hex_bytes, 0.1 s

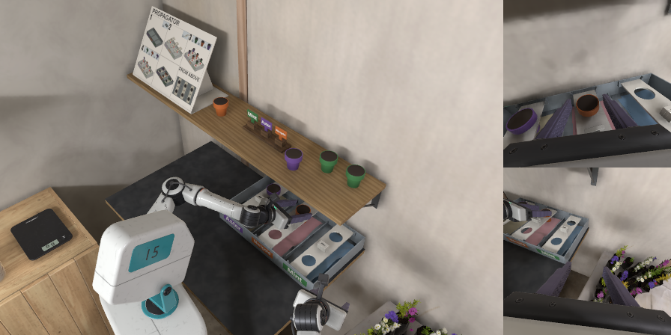R 224 1095 657, 38 71 60, 85 0 -53, 77. L 179 1183 1093, 74 43 52, 58 0 -82, 76. Base. Camera 2153, 0 66 75, 100 1 0

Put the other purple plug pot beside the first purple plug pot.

800800800800800800669814818772800800800689800800800
